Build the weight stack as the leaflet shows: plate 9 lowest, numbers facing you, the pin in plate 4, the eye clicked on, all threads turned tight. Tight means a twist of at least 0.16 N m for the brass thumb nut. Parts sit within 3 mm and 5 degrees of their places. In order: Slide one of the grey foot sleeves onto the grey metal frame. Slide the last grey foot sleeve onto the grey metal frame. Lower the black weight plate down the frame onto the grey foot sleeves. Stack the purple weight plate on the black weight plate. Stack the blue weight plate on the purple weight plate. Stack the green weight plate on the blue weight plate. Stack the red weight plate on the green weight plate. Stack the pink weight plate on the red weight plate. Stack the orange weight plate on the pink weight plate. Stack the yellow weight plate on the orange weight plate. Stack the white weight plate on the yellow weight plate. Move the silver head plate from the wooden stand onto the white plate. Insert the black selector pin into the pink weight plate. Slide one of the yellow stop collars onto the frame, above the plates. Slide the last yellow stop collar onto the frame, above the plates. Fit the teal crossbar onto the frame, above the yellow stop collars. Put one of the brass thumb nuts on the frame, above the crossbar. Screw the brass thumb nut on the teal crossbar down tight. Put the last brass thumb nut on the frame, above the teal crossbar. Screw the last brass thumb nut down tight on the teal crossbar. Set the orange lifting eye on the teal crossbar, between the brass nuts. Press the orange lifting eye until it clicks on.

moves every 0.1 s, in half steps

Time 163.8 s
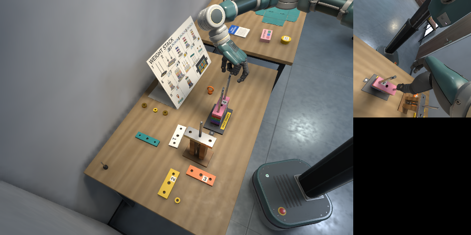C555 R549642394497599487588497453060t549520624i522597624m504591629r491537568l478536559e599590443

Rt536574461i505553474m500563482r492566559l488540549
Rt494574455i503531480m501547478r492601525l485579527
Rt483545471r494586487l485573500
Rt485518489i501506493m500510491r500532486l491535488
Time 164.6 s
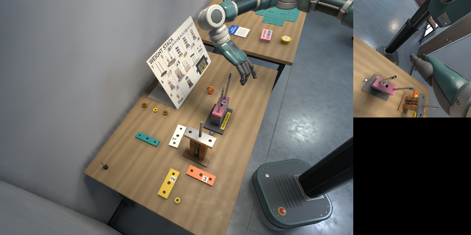C555 R549642394497599487588497453000t550592589i529626612m505568619r486578619l465585604e599590443

Rt479484509m500447442r505435442l514436458
Rt487491503r502481451l513471456
Ri499494503l504497474
Rt499497501i499496502m500500494r500502495
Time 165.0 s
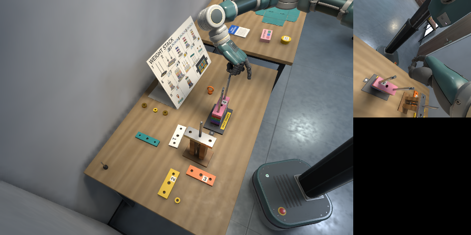C555 R549642394497599487588497453000t533580594i529611620m505539568r490537561l478537557e599590443

R503498497m500501495r500500498
R502496484t500499500r500500498l500500498
R501492467500504502500
R499488438502516502500t499500500
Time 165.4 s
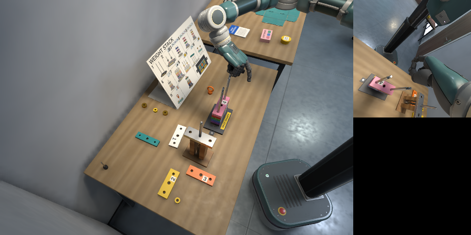C555 R549641389496599487587497451000t533578594i529610621m505540564r490537559l478537555e598590442

R499484414505530503500t499500500
R496486397507550504500
R497490395509568506500e493492494
R498496399511576507500e493486494
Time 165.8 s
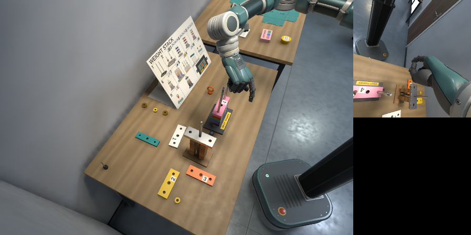C555 R547639368489599498560505420000t532578594i529610621m505540564r490537559l478537555e595589440

R497500405511578505500e488486489
R496506409512578503500e481486484
R495510413512576501500
R494516417510574500500
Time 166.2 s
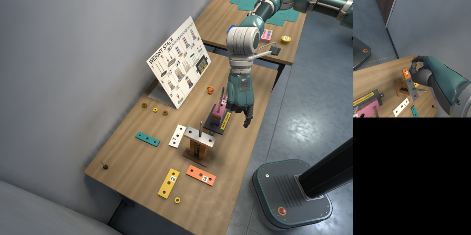C555 R546641350492599514508515401000t532578594i529610621m505540564r490537559l478537555e591586435

R493522421508572500500
R494528425509570498500
R496534427510572494500
R493544429510574494500e453496426
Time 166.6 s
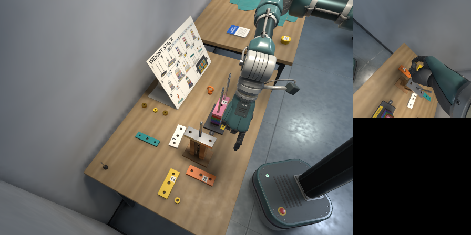C555 R545648334506597523457523413000t532578594i529610621m505540564r490537559l478537555e581584423

R492554433510576492500e455502418
R493562439508578492500
R493568449504580491500
R495574460503580488500
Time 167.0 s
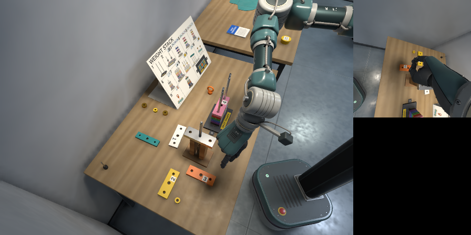C555 R544662322526595519418532452000t532578594i529610621m505540564r490537559l478537555e573588405

R496580470503578488500
R498586479500578490500e491550449
R499588485498576489500e497552458
R500590492498566491500e502556466
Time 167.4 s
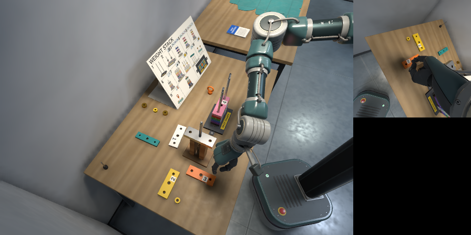C555 R544681317540592500408540503000t532578594i529610621m505540564r490537559l478537555e570599394

R500590498497552493500e507558477
R502578500497534495500e508546483
R502562500498518498500
R502542500500508500500
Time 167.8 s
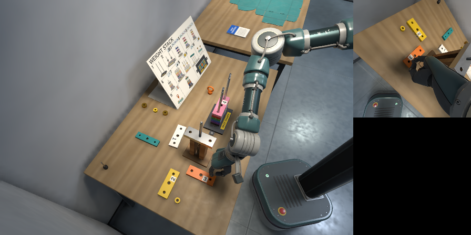C555 R544697317542590490413543523000t532578594i529610621m505540564r490537559l478537555e572609390

R502524498
R502510498
hold
hold
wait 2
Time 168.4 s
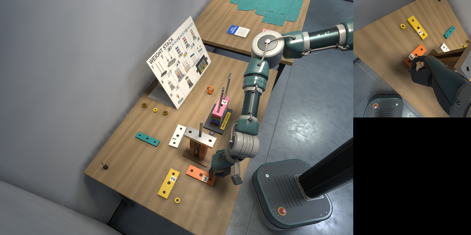C555 R544699317542590490413543523000t532578594i529610621m505540564r490537559l478537555e572611389

R500508498
R500520498
R503530497
R502532498500500502500
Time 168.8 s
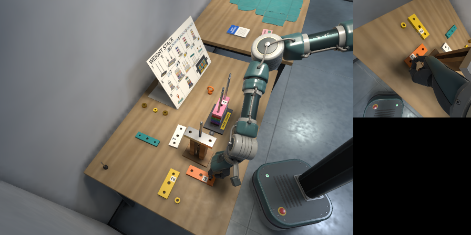C555 R543703317542590490413543523000t532578594i529610621m505540564r490537559l478537555e573613388

R502526498
R502516498
R502508498
hold
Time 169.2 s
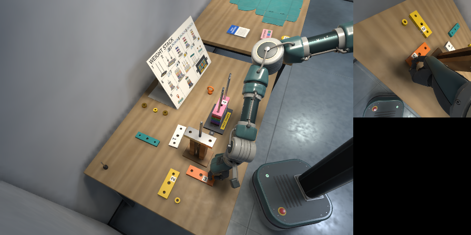C555 R544707317541590490412543523000t532578594i529610621m505540564r490537559l478537555e574616387

R502500498
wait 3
R502502498
hold
R502502498
Ri501500501
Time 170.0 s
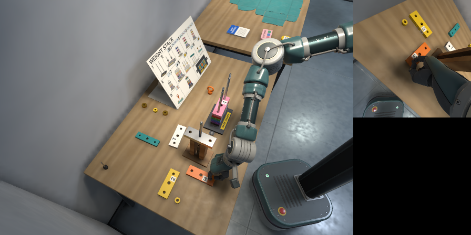C555 R543707317541591489412542523000t532578594i529610621m505540564r490537559l478537555e574616387

hold
hold
R504502493
R504502482i500499500
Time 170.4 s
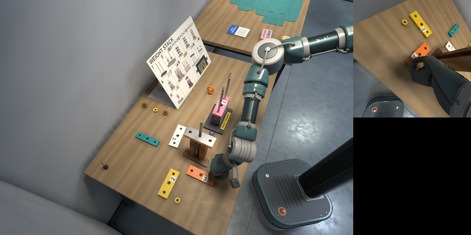C555 R543707317541591490412542523000t532578594i528610622m505540564r490537559l478537555e574616386

R505502470
R505502458i502499500
R507502450i504501499e499504457
R509502451e500502455
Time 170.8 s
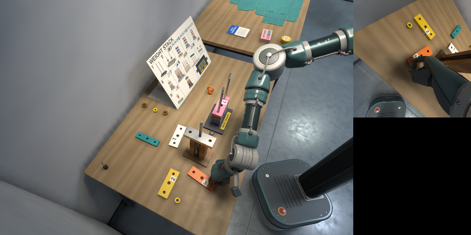C555 R543707310541591490412542524000t532578594i526611621m505540564r490537559l478537555e574617380

R508502453i504499500
R506502454i504498501
R506502456i504497501
R506502462i505496501
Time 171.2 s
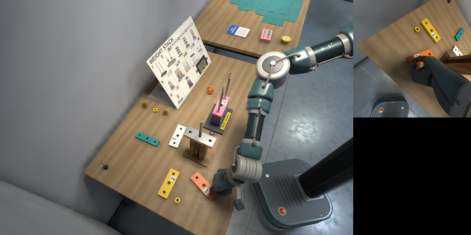C555 R544707301540591490412542524000t532578594i528612621m505540564r490537559l478537555e574618371

R508502473
R508502483i504496501
R507502489
hold
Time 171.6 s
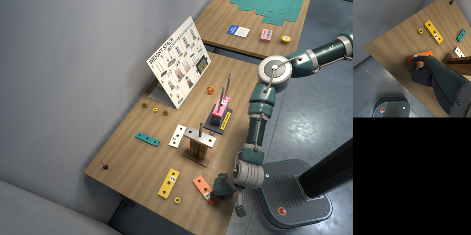C555 R544708297540591490412542524000t532578594i530610621m505540564r490537559l478537555e575618368

hold
Ri501497502
Ri500497502
hold
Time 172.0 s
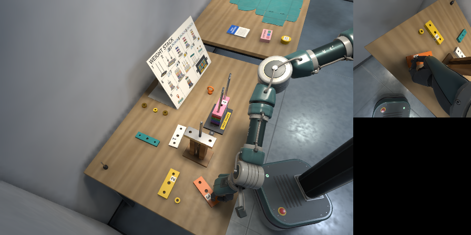C555 R544707297541591489412542523000t532578594i531609622m505540564r490537559l478537555e575618368

R504500499i499498500
R504492499i499499500
R504478499i498500500
R502460498
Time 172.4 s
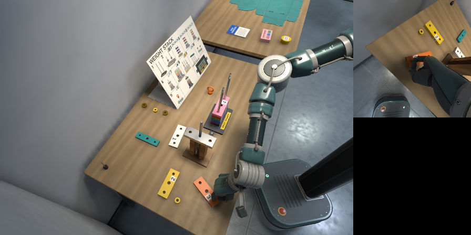C555 R545706297541591490412542523000t532578594i530608622m505540564r490537559l478537555e574618369

R503450497i499502499
R500458498e489474504
R502472498
R502484498
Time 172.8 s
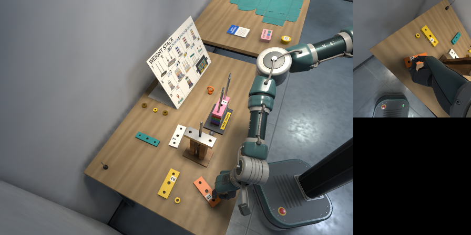C555 R545697297541591490412542523000t532578594i529609621m505540564r490537559l478537555e572612371

hold
hold
hold
Rt500499501
Rt500488512i498499501m500499508
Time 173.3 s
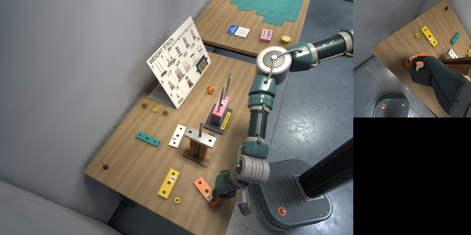C555 R545696297541590490412543523000t532577595i529610621m505540564r490537559l478537555e572612371

Rt496466527i496496503m500506535r500500501l501500501
Rt489430529i496496503m500531554r500502505
Rt486426516i497497502m501565548r500501505l501501504
Rt487451503m501558524
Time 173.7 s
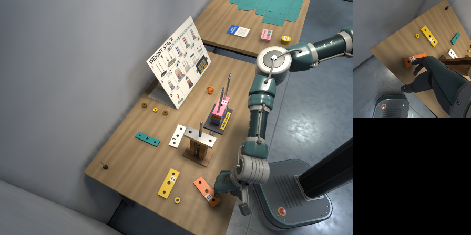C555 R545696297541590490412543523077t521504627i524606624m505585625r490539563l479538557e572612371

Rt492475496r500500502
Rt496489497m500512499r500501501
Rr500501501l500501501
R498496500502498500500t500505500i500496501m500495500r500501502
